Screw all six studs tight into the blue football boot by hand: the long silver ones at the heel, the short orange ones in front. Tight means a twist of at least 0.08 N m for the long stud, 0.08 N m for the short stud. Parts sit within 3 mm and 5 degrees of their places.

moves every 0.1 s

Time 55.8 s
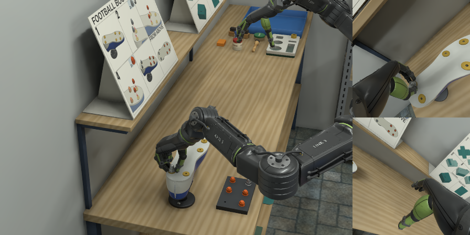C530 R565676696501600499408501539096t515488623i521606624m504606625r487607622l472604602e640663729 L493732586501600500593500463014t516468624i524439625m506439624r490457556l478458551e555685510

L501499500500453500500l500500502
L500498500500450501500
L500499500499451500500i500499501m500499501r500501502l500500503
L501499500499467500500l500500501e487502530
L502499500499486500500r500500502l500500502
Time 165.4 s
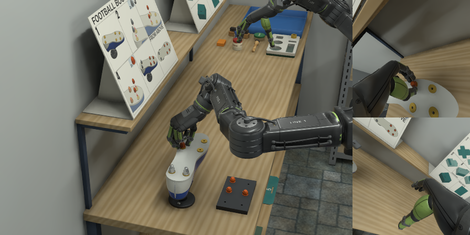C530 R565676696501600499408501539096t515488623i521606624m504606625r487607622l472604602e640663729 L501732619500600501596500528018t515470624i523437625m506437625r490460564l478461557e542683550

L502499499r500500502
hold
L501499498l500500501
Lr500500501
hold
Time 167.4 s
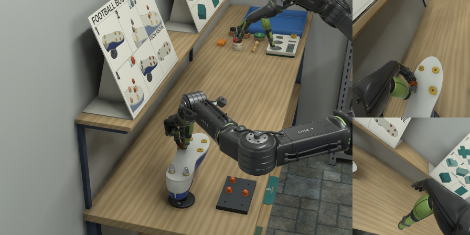C530 R565676696501600499408501539096t515488623i521606624m504606625r487607622l472604602e641663729 L502732619500600500536500407008t516466624i524443625m506442625r490459558l479459553e545682529

L501499499500541500500
L500499499499543500500i499505498r500499499l500499498
L501500500500542500500
L501499500501527500500
L501499499500510500500t498487496r499499499
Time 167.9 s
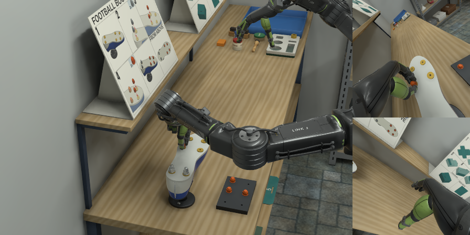C530 R565676696501600499408501539096t515488623i521606624m504606625r487607622l472604602e641663729 L502732619501600501474501403008t516466624i524443625m506442625r490458557l478458551e543686541

hold
Lt498489497i499504499m500504499r499499499
Lt498492498i499503500m500503499
Li499503499
hold
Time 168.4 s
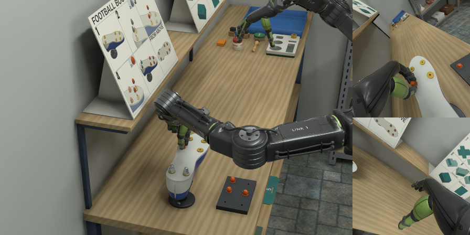C530 R565676696501600499408501539096t515488623i521606624m504606625r487607622l472604602e641663729 L502732619500600500474500404009t516466624i523442625m507442625r490457556l478458551e543686542

L500500499
hold
Lt498491497
Lt499489496i499504498m499505498
Lt499488496i499505498m499506498
L500500499500499500500t499494498i500503499m500503499
L500500499500497500500t500501500i500500501m501500500
L500500499500486500500t500503500i500498500m501498500
L500500499499469500500t500504500i500496500m500496500
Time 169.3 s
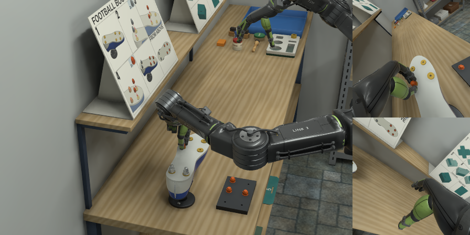C530 R565676696501600499408501539096t515488623i521606624m504606625r487607622l472604602e641663729 L501732619501600500483500402011t516467624i524441625m507441625r490457556l478458551e543686539

L501500498500459501500
L501499499501459501500e505490476
L502498500501460500500
L502498500500460500500i499500500
L501498500500460500500
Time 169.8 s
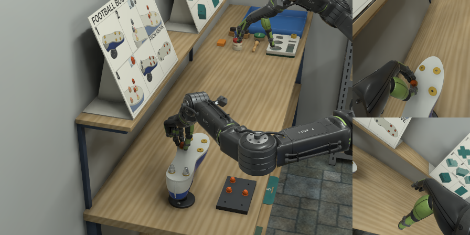C530 R565676696501600499408501539096t515488623i521606624m504606625r487607622l472604602e641663729 L502732619500600500555499417017t516470624i524438625m507437625r490457556l478458550e546682529

L501499501500459500500
L501499501500455501500
L501499500500453501500m500499500r500500501l500500501
L501498500500452500500i501499500r500500503l500502504
L500499500500452500500t499500500r500501504l500501503
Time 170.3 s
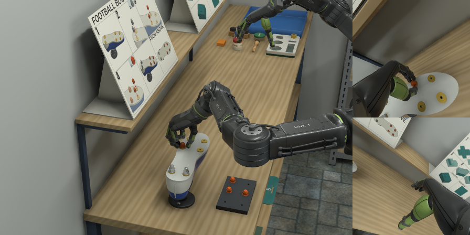C530 R565676696501600499408501539096t515488623i521606624m504606625r487607622l472604602e641663729 L502732619501600500599499485018t516470624i523437625m507437625r490458557l478458552e543682539

L500499500500452500500r500502507l500501504
L502499500499465500500r500501504
L502499499499484500500r500499503
Lr500500502l501502503
Lr500500502l501502503
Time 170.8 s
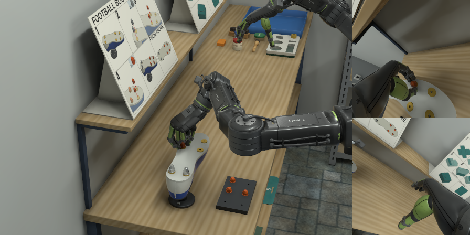C530 R565676696501600499408501539096t515488623i521606624m504606625r487607622l472604602e641663729 L502732619500600500594500535019t515470624i524437625m507437625r490458563l478460556e542684552

Li500501500m500501500r500501503l501501503
Lt500496500i500505500m500504500
L501499500500501500500
L501499500500502500500i500504500m500504500l500500501
L501499499500503500500t500499500i499500500m499500500
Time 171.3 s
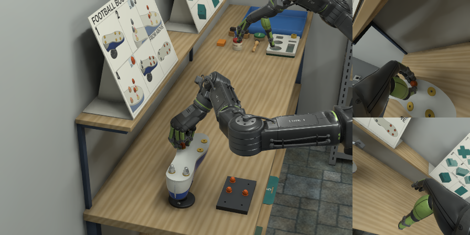C530 R565676696501600499408501539096t515488623i521606624m504606625r487607622l472604602e641663729 L502732619500600500594500533012t515468624i524441625m507440625r490459566l479461559e542684551

L501499498500512500500t501495498i499502499m500502499r500500499l500500499e500497489
L501499499500524500500t501491497i499503498m500503498r500500497l501500497
L500499498500535500500t501494498i500503499m500502499
L500499499500544500500t500494498m500503499r500500497l501499497e505497463
L501499499500548499500t499493498r500500497l501499498
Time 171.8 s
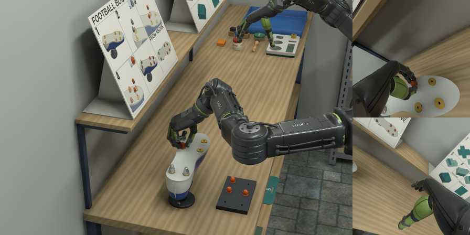C530 R565676696500600499408501539096t515488623i521606624m504606625r487607622l472604602e641663729 L502732619500600499599500483011t517467624i524441625m506441624r490459563l479461556e543682539

L501499500501549499500t498491498i499504499l501499498
L501499501501546500500t497493498m500501499r500500497l500500498e506496477
L501499500501542500500t499492497m500503498l500500498
L501499500500539500500t500490497i499505498m500504498r500499497l500500498
L501499500500539500500t500489497i499506498r500499497l500499498
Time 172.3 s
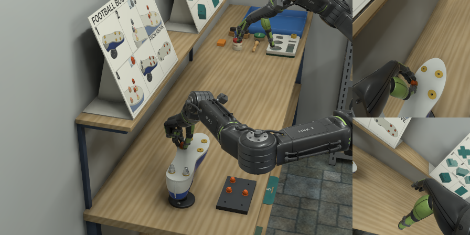C530 R565676696501600499408501539096t515488623i521606624m504606625r487607622l472604602e641663729 L502732619501600499554499416009t515466623i524441625m506442624r490459559l479460553e545681529

L501499500500539500500i499507498m500504499
L501499499500540500500r500499498l500499499
L501499499500543500500t500489497i499508498m500504499l500499499
L502499500501541500500m500505498r500499499
L502499500501525500500
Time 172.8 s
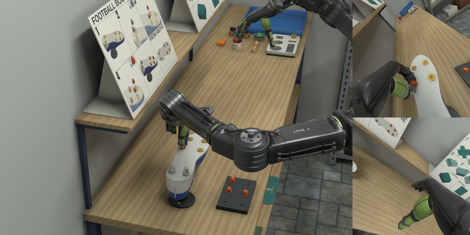C530 R565676696501600499408501539096t515488623i521606624m504606625r487607622l472604602e641663729 L501732619500600500481500402008t514465624i524441625m506443624r490458557l478458551e543686540

Lt501487496r500499499
hold
hold
L502499499499498500500t501491497i499505498m499504498
L502499499499493500500t500498499i500502499m500501499
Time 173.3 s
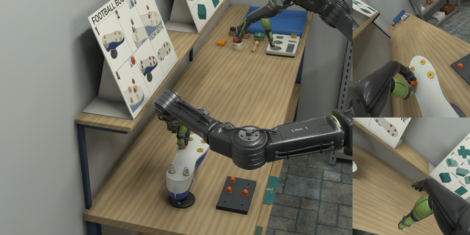C530 R565676696501600499408501539096t515488623i521606624m504606625r487607622l472604602e641663729 L501732619500600500475500403008t514466624i524442625m506443624r490457556l478458551e543686541

L502500499500478500500t500501500i500499500m500499500
L501500499500463501500t501503500i500496500m501497500
L501499498500458501500t501503500m500497500
L501499499500459500500t501502500
L501500500500460500500m500499500
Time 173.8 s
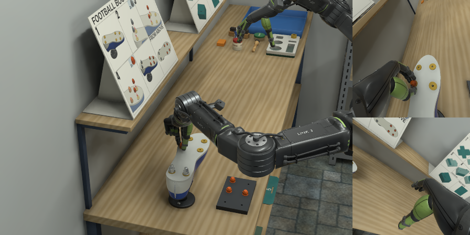C530 R565676696500600499408501539096t515488623i521606624m504606625r487607622l472604602e641663729 L502732619501600499535499406016t514470624i524438625m507438624r490457556l478458551e545684530

L501499500501460501500
L501498500501459501500t500499500
L501498500500457500500t501500500i500499500r500501502l500501501
L501498501500452500500m500499500
L501499500500448501500i500499500r500500503l500500503
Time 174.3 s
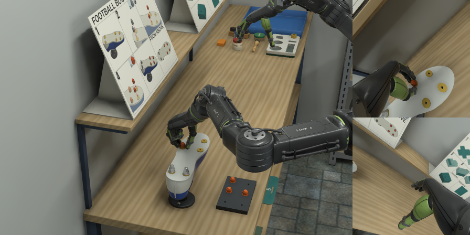C530 R565676696501600499408501539096t515488623i521606624m504606625r487607622l472604602e640663729 L502732619501600500592499461017t514469624i524437625m507438624r490458557l478459552e544682534

L501499500500447501500r500501504l500501503e493501541
L500499500500447500500m500499501l501503504
L500499500499446500500r500503504l501502504
L502500500499454499500r500502504l501501503e500502545
L503499500499476499500
